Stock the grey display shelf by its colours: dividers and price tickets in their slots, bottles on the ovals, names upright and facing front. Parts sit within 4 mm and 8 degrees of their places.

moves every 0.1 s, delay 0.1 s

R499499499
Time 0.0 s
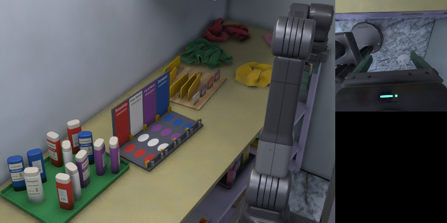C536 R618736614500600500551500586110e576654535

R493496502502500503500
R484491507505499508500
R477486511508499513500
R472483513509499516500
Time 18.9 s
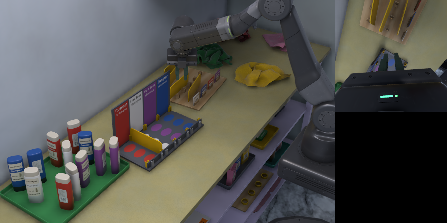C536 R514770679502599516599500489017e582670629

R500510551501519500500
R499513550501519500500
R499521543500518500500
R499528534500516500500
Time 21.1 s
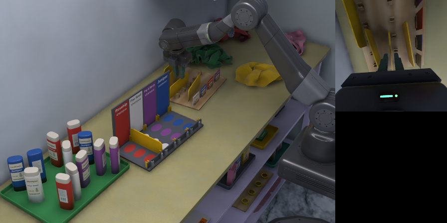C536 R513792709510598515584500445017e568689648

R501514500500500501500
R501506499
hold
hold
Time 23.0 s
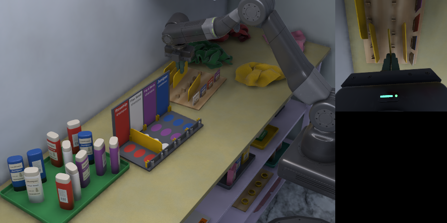C536 R515778701506598517594500466002e577676638

R510484453499481500500
R510489451499481499500
R509492451500482499500
R508495451500482500500
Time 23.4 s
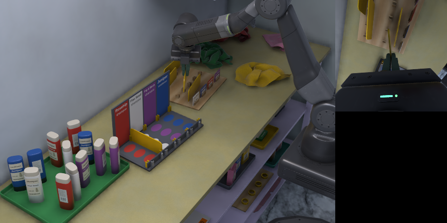C536 R519771681501598518600500494002e587667626

R508496450499481500500
R505497450499481500500
R501498450500481500500
R494500451500481500500
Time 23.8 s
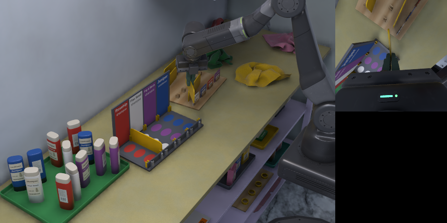C536 R522770659496598517597500523002e595661615

R486502453499481500500
R475504459499481500500
R465506466499481500500
R460509472499481500500
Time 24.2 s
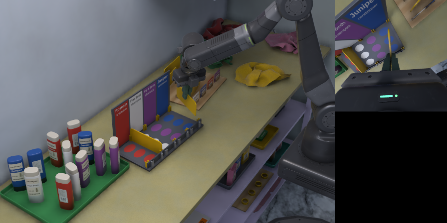C536 R513771639492598515586499550002e590663609

R459512477500482501500
R463520482500482501500
R470527486500483501500
R483526492500487501500
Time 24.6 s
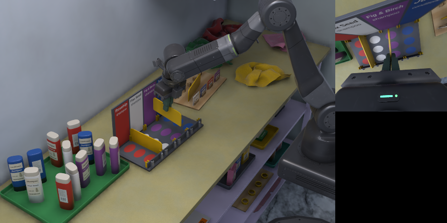C536 R496779629488599512569499572002e577671606

R495520497500492500500
R501510500
hold
hold
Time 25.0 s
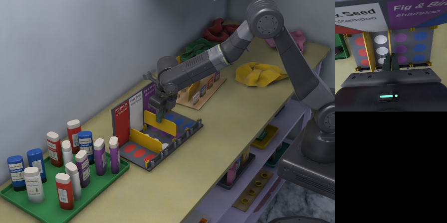C536 R493786628487599511561499579002e573674606

hold
R501499500
R500500501499500501500
R500503502
R500505502
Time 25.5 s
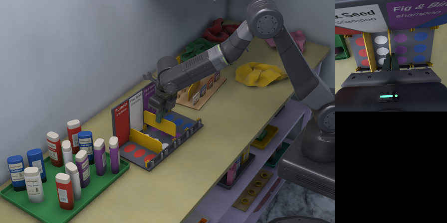C536 R492787628486599510561500579002e573674606

R501506501
R501508500
R501511500
R501512500
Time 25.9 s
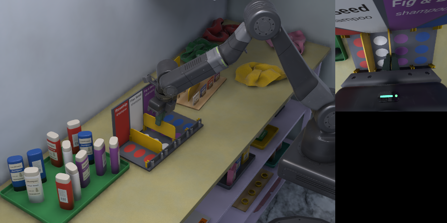C536 R492791628486599510561500579002e571676607

R501513500
R501510500
R502506500
R502502500
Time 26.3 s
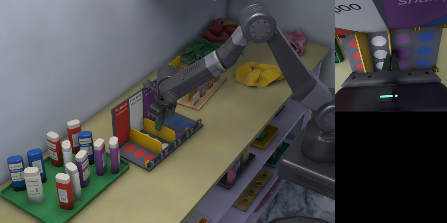C536 R492796628486599510561500579002e568678607

hold
hold
R501500500500500500512
hold
hold
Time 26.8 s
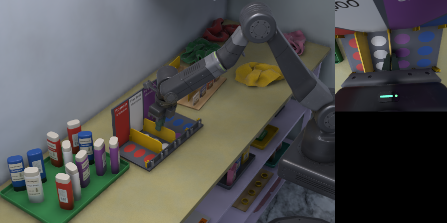C536 R492796628486598510561500579014e568678606

hold
R501497501
R501488501
R502477502500501500503
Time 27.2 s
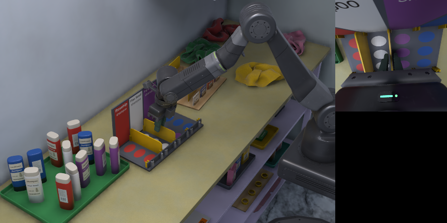C536 R492795628486598510561500579014e569677607

R506465508500507500500
R511458517500514500500
R517460528500517500500
R523468538500518500500
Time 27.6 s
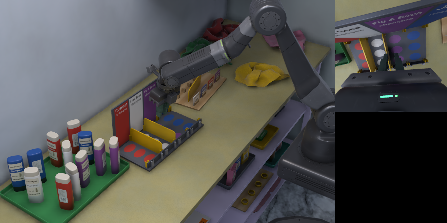C536 R496778636488598513574500567017e578670609

R525478545500519500500
R525485547500519500500
R525491549500519500500
R525495550501519500500
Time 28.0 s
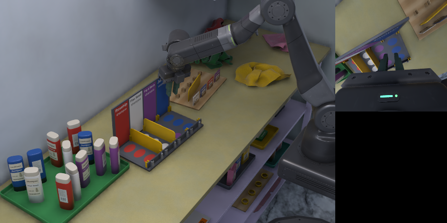C536 R507771656492599515590501543017e585667617

R522500551501519499500
R518502552500519499500
R511503554500519500500
R504503554501519500500
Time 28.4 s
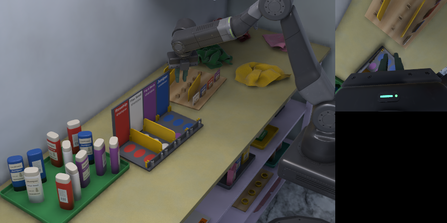C536 R514772680497599516599500515017e584669627

R496504553501519500500
R490505552501519500500
R485507551500519500500
R483510549500518500500
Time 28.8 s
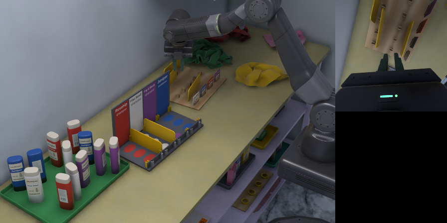C536 R510775703503599517599500485017e574680640

R484517544501517500500
R487523536501516500500
R492523521501513501500
R497519509501508501500
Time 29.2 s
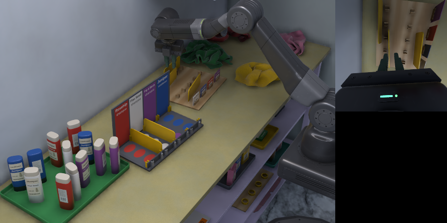C536 R504784719507599516593499462017e565695651

R500509501501504501500
R500503499500501500500
hold
hold
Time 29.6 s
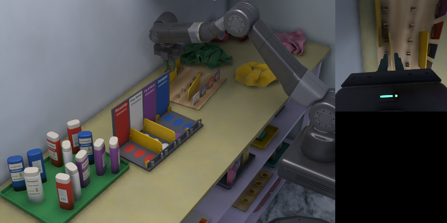C536 R503787719507598516591500459017e564696652

R501508500
R501517500
R500522500
R500520499
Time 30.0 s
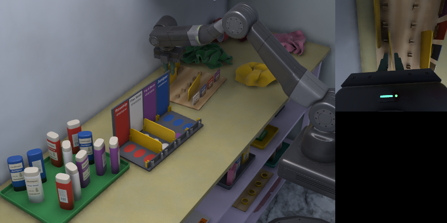C536 R503793719507598516591500459017e562699653

R501514499
R501506499
hold
hold
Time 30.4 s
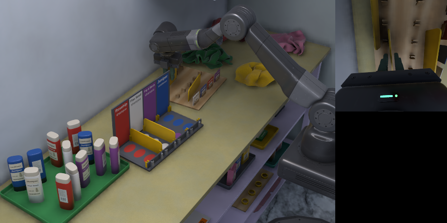C536 R503797719507598516591500459017e561701654

R501499500500500500483
hold
hold
hold
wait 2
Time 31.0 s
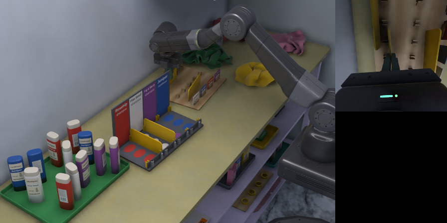C536 R503797719507598516591500459002e561701654

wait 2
R501488499
R501476498500499501500
R504464492500493501500
R508458483500486500500
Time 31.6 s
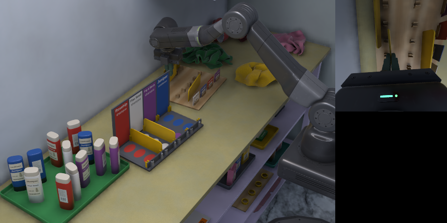C536 R504788718506599516593500463002e564695651

R513459473500482500500
R517465465500481500500
R518471459500481499500
R518476456500481499500
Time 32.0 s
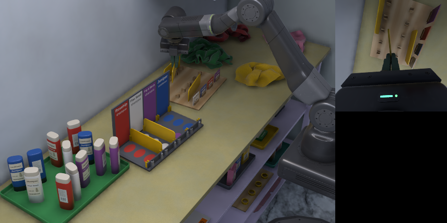C536 R510773703501598517600500491002e576678640

R516481454500481500500
R514485452500481500500
R512489449499481500500
R509493448499481500500
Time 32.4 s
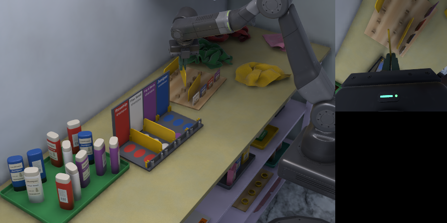C536 R516766682496598517598500521002e588667627

R506496447500481500500
R504500447500481500500
R501504448499481500500
R496508450499481500500
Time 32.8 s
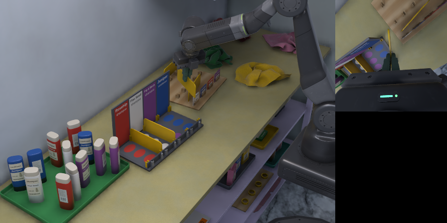C536 R518766659491598516588500548002e595661617

R487516458499481500500
R478524468500482500500
R473532481500483500500
R474535490499483500500
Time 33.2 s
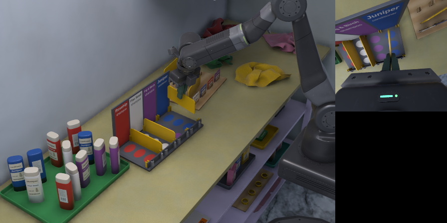C536 R509776644488598513571500571002e587665613

R484530497499488500500
R494521499500494501500
R500510500500497501500
hold
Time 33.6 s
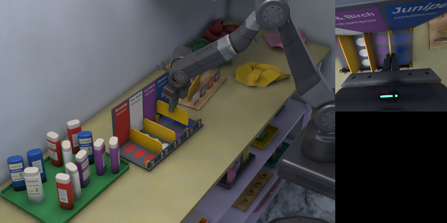C536 R504787643486599510561500579002e580670614

hold
R501499500
hold
R500501501
R500504502
R500506502
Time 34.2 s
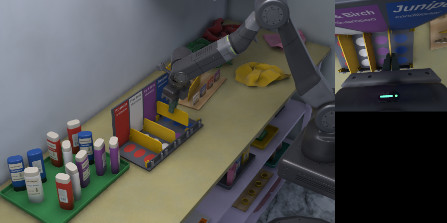C536 R504787644486599510561500579002e579670614

R501507501
R501509500
R502512500
R501513500
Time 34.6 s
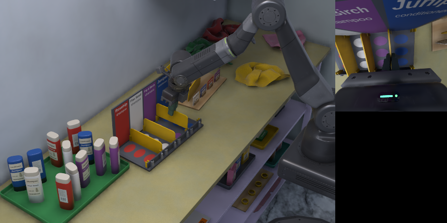C536 R504791644486599510561500579002e577671614

R501512500
R502508500
R502504500
hold
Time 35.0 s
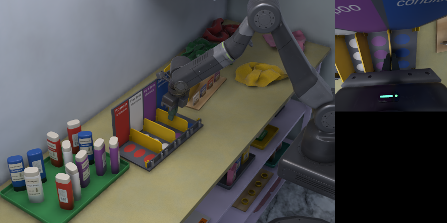C536 R504796644486599510561500579002e574674615

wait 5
R501500500
hold
hold
R502500500500500500512
hold
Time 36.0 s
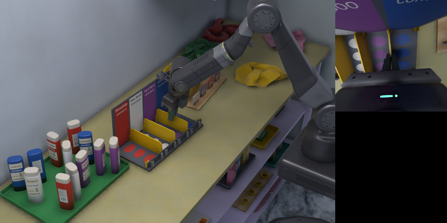C536 R504796644486598510561500579002e574674614

hold
hold
R501498500
R501489500
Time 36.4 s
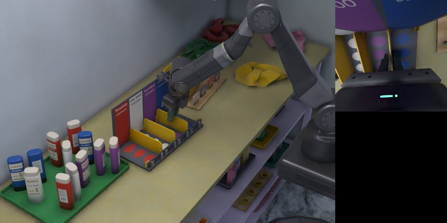C536 R504796644486599510561500579014e574674615

R501477501501501500503
R503465507501507501500
R506458514501513501500
R510460527501516501500
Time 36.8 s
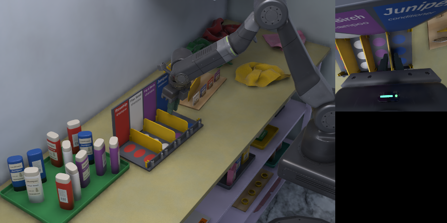C536 R505783647487598513569500572017e581668614

R514467538502518502500
R516475545502519502500
R516481548502518501500
R513485550502518501500
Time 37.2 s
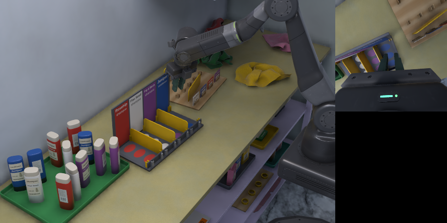C536 R511771666489598519586500551017e588665620

R510487551502518501500
R506491553503518501500
R501496553503519500500
R497500553503519500500
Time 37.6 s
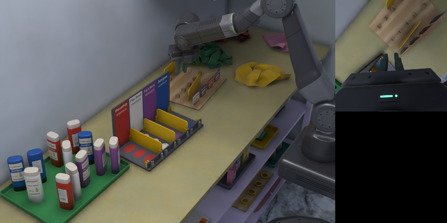C536 R513767689494597524597500524017e585669629

R495502553503518500500
R495504552503518501500
R495505551503518501500
R494506552503518500500
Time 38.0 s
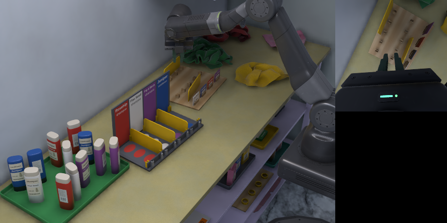C536 R511769713501596529600500496017e576679641

R494508551503518500500
R494512550502518500500
R495515548502518499500
R496522542503517499500
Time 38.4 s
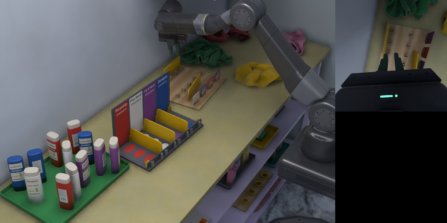C536 R508775735510595530595499469017e566696656

R496528532503515500500
R498525519502512500500
R500518507502508500500
R501509501
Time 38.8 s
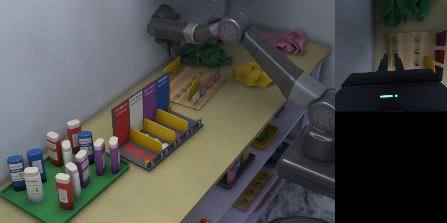C536 R507785745517594530587500451017e560711663

hold
R501499499500500500500
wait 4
R500499499
R500498499
hold
hold
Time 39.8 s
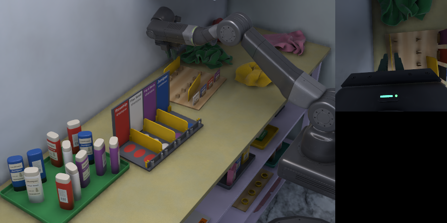C536 R507786745517594530587500451017e560711663

hold
R500509499
R500518499
R500523500
R501521500
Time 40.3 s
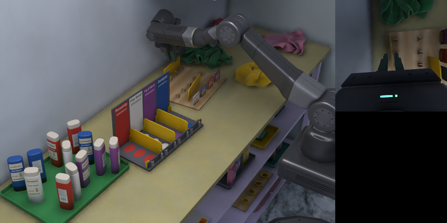C536 R506791745517594530587500451017e559714664

R501514499
R501505499
hold
hold
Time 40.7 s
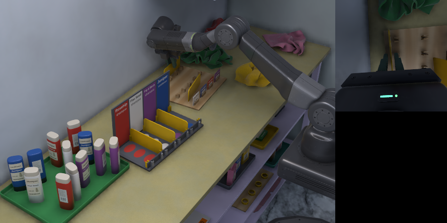C536 R506797745517594530587500451017e558715664

R501499500500500500483
hold
hold
hold
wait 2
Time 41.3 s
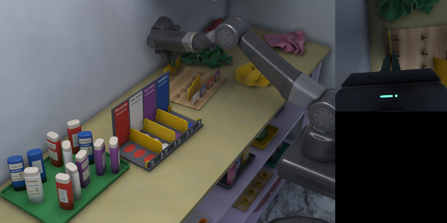C536 R506797745517594530587500451002e558715664

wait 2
R500489499
R501477498500499500500
R503464494500494500500
R507458487500488500500
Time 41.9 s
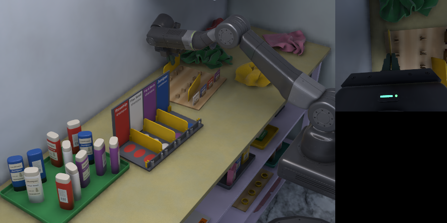C536 R506792745517594530587500451002e559713664

R512461476500484500500
R518471465500482500500
R521480458500481500500
R522485455499482500500
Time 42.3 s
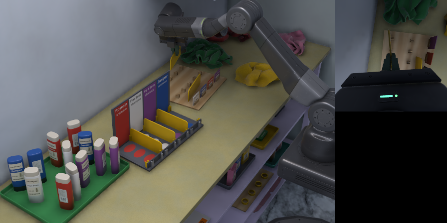C536 R511777735509594533596500472002e569693654

R521489454499482500500
R520492453500482499500
R521494453500482499500
R520494453499481500500
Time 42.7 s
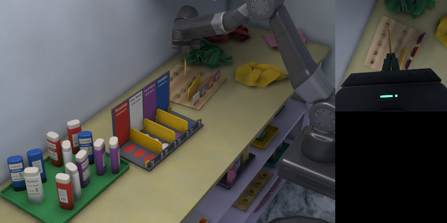C536 R521771712499594535600500504002e585671637

R520495452499481500500
R519496451500482500500
R516497450500482500500
R513498450499482500500
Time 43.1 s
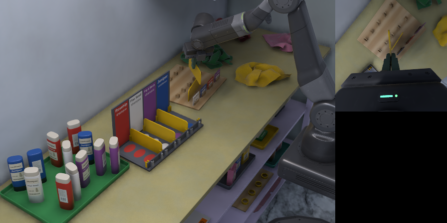C536 R530770691489594533595500532002e598661625

R505501450499482500500
R495505451499482500500
R481511457500482499500
R470516466500482500500
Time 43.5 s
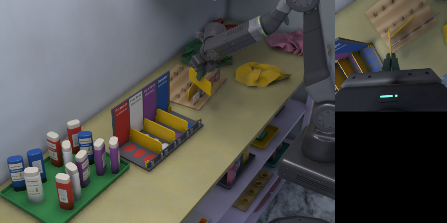C536 R530771669480594528582500557002e602659617

R467524475499482500500
R473530482499483500500
R484527490500488501500
R494519497500493501500
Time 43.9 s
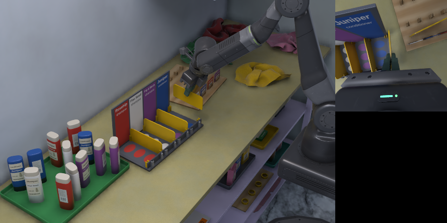C536 R517782659475594522565499576002e591664617

R500510499
hold
hold
hold
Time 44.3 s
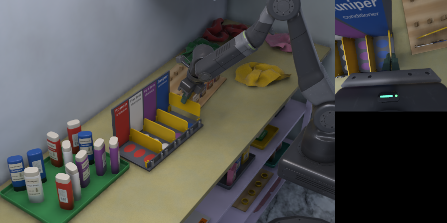C536 R516786659473594521562500579002e589665618

hold
R501499501
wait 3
R501502501
R500504502499499501500
R500506502
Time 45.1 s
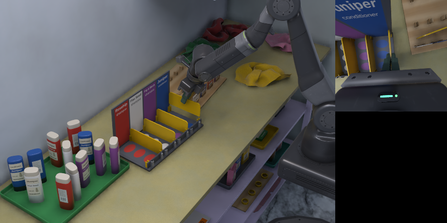C536 R516787659473594521561500579002e588665618

R501507500
R501509499
R501512499
R501513500
